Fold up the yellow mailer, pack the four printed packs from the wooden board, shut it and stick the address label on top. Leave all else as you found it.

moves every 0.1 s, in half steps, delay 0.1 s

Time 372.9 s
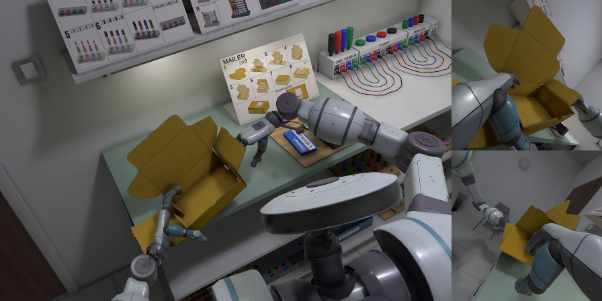C540 R487737513459589481419455461069t521511653i530599654m505602655e623717483 L444750472589509546542526413119t520545629i530340631m504339632e393771313

R490514491i500510500 Lm497503501
R497514497i500511500m502508500
R504514501i500512499 L507504504t502498501
R517514512m502507500
R529514522503498497500i501510499e514492496 L505502504t501498501
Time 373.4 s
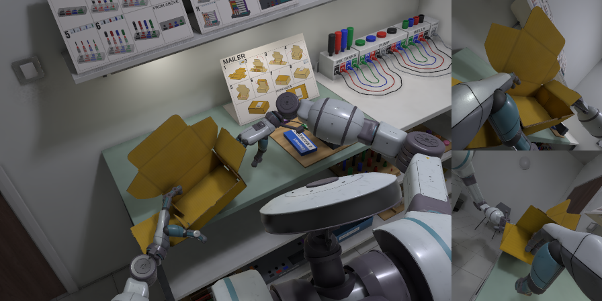C540 R487737514461590480419456461072t521511653i530602655m506605655e623717483 L444750472589509545542525413119t522545629i530340631m506340632e392771313

R542514528503500499500i501507500m501502500
R549514530500504500500i500501500m500501500 L501500503t501500500
R554518529499506502500i500494501m499500500 L499496502494502494500m497501500
R554520529499506504500i500492500m499498500 L495490503490502493500t501501499
R554524527498506506500t500501500i500494500e539512481 L492480504488502492500t500501499m498500500
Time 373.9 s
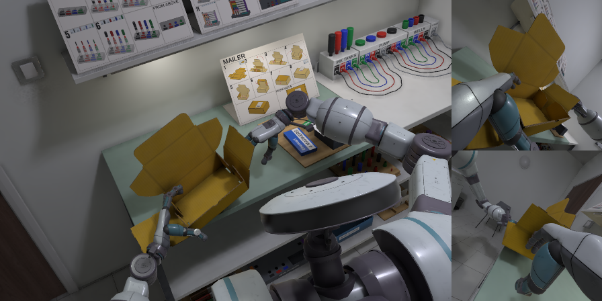C540 R496740520461590481419457462079t521511653i530612654m507609655e629718481 L444749472589508545542525413119t522543631i530340631m505341632e391769313

R555524526498508506500m500497500e539508481 L491474503486502491500t499501499m498499500
R552524527497508503500m499497500 L491470503486502491500m499499500
R550524528497508501500 L488468505486502491500m501499499
R542522532m499498500 L487470508488502492500m503499499
R537522535m500499500 L486474510489504495500
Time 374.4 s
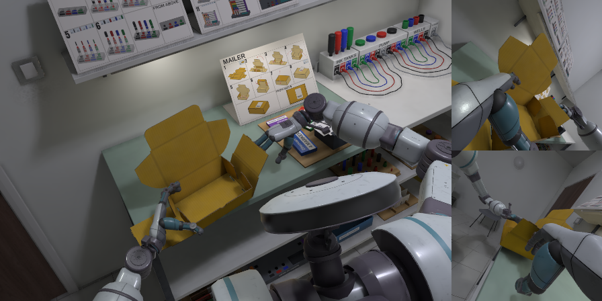C540 R511747527456588483418452468073t522512653i530605654m506605655e637721476 L442743473590507543542512410119t521544630i530340631m503341632e380753315

R534520538e497500501 L485478514489506496500
R532518539501498498500 L482480517489506496500
R530516539 L481482519490504497500
R525516533501498498500 L484488518491504495500
R519512525 L486492519493502496500
